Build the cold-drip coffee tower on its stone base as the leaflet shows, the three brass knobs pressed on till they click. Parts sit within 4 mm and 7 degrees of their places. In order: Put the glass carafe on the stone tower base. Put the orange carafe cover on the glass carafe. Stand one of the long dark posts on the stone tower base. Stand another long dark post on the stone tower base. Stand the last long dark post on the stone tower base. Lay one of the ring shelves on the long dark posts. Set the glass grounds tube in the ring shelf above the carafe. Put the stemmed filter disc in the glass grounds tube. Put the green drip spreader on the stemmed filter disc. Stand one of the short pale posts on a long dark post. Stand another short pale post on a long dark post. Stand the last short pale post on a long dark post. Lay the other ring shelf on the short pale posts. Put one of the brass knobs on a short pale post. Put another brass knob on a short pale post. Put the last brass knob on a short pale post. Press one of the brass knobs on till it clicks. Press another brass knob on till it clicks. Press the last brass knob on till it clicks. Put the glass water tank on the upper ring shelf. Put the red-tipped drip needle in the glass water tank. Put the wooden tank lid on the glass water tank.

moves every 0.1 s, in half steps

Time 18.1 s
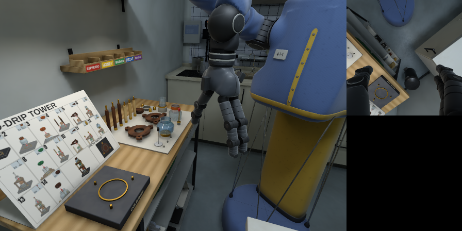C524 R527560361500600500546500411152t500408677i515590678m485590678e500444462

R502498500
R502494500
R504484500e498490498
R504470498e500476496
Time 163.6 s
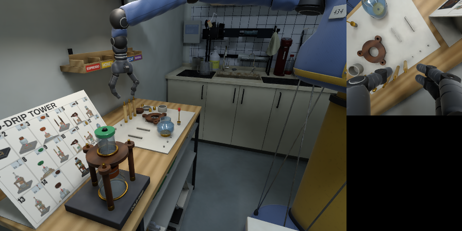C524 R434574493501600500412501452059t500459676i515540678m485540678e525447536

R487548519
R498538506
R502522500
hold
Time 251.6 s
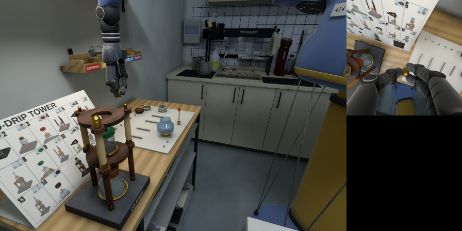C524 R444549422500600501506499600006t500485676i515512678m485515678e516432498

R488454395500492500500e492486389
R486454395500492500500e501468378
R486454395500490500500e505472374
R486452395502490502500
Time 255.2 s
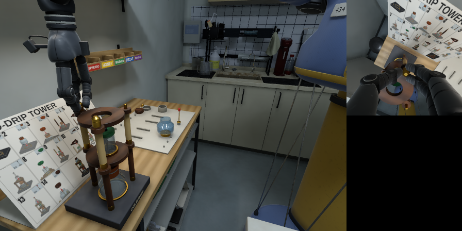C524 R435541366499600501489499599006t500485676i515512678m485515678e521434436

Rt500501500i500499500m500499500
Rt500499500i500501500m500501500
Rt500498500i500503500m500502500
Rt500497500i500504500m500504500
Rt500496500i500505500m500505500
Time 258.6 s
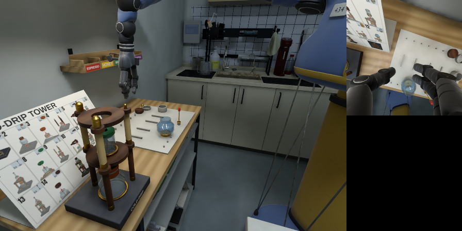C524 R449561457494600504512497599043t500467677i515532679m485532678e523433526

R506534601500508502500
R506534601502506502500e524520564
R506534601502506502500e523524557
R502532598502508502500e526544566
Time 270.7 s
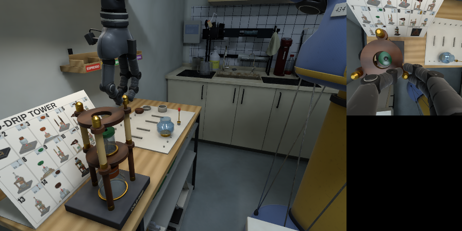C524 R463539373494599514537489592005t500486676i515506676m485519678e522414448

R504520498
R504512498
hold
hold
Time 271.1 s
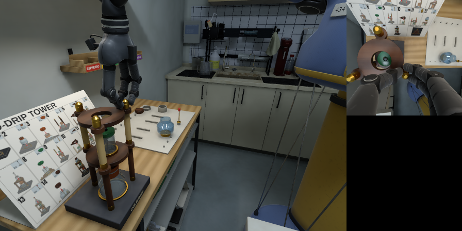C524 R463542373494599514537489592005t500486676i515506676m485519678e522416448

Rt500502499m500494498
Rt500501500m500498499
Rt500499500i500501500m500501500
Rt500498500i500503500m500502500
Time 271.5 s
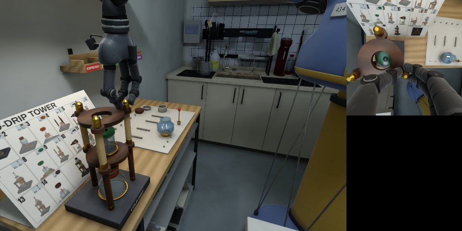C524 R463542373494599514537489592007t500484677i515507676m485521678e522416448

Rt500497500i500504500m500503500
Rt500496500i500505500m500504500
Rt500488500i500517501m500511500
Rt500480500i500525502m500519500
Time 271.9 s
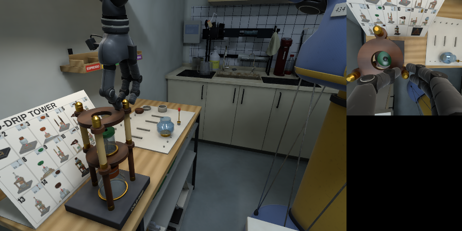C524 R463542373494599514537489592024t500476677i515517677m485528678e522416448

Rt500475500i500531502m500525500
Rt500472500i500528501m500524500
Rt500474499i500519500m500514499
Rt500479499m500504500
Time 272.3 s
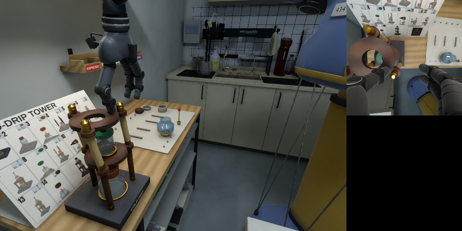C524 R463541373494599514537489592079t500448676i515548678m485552678e522416449

Rt500485499m500499500
hold
Rt500495500
R504498498t500498501
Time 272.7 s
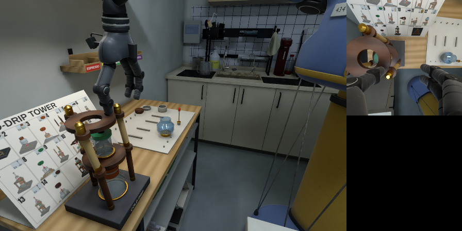C524 R463541373494599513537490592088t500440675i515550678m485551678e522416449

R502488496t500500501
R501464488502500498500t500502501
R498440474500500496500t500506501
R495428450496500492500t500507501
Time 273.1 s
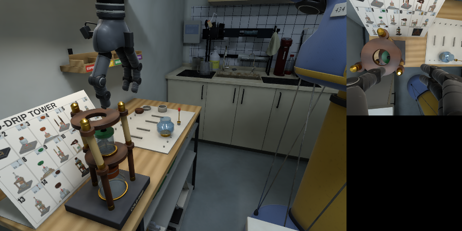C524 R462533370496599513537489592085t500443676i515550678m485551678e523413446

R492436431495502490500t500506500
R492472431495502490500t500504500
R491506443496500492500
R496528468
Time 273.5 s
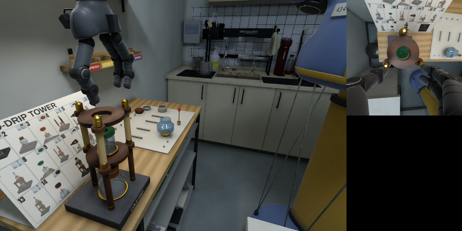C524 R460529357503599510537490592080t500447677i515550678m485551678e526416433

R499528488498500500500
R504518500
hold
hold
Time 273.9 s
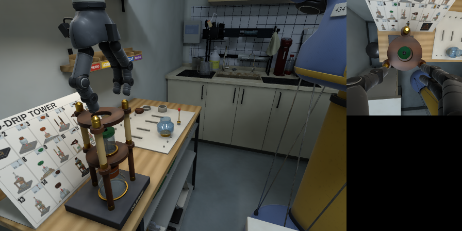C524 R460532356503600509537490593080t500448677i515550678m485551678e526419432

hold
hold
hold
hold
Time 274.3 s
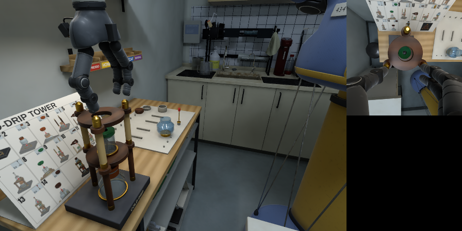C524 R460532356503600509537490593080t500448677i515550678m485551678e526419432

hold
R502504498
R502512498
R502522498
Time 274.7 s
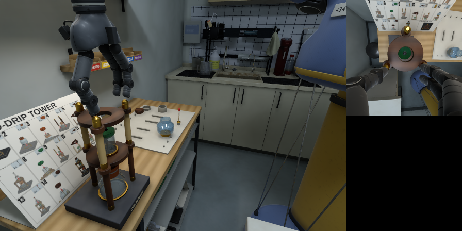C524 R460534356503600509537490593080t500448677i515550678m485551678e525420432

R502524500
R504528500
R504536502
R504542502
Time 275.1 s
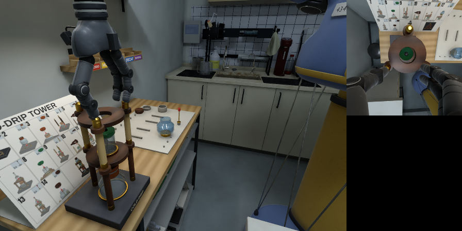C524 R459537356501600506537494593079t500449675i515550678m485551678e524422434

R504548504
R506548506t500498502
R506542506t500497503
R506522506
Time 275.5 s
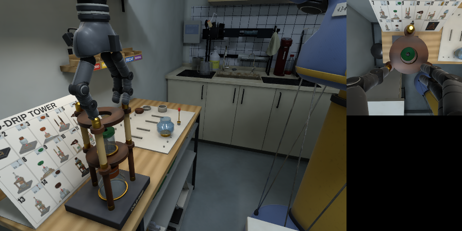C524 R459537355500600503537498593078t500450675i515550678m485551678e523423438

R508502504t500496504
R508500504t500496503
hold
Rt500497501
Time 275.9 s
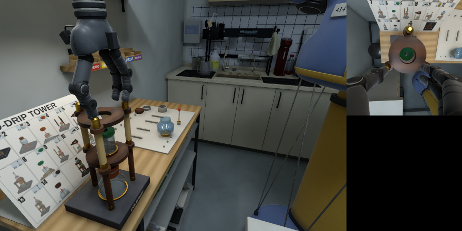C524 R459536356502600506537494593080t500448678i515550678m485551678e524421435

Rt500497501
hold
hold
R502486504t500498500
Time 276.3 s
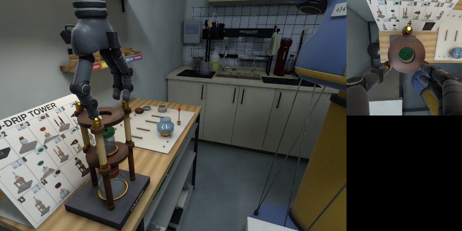C524 R460536356502600507537493593081t500447678i515550678m485551678e524421434

R495466512
R476468531t500500499
R461482552t500502499
R448494565t500502499
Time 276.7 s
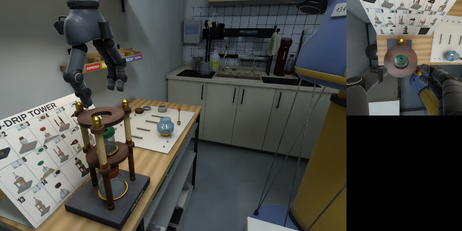C524 R453531364503600509537491593081t500447677i515550678m485551678e525419435

R444498567
R446500563
R450500559
R468506540
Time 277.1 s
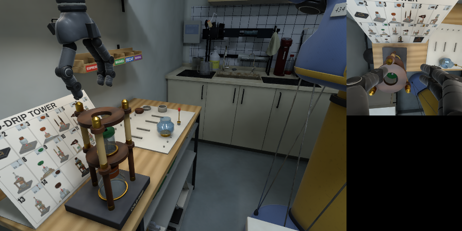C524 R441532377503600509537491593080t500448677i515550678m485551678e523421440

R485516521
R496522508
R502526502
R504528500
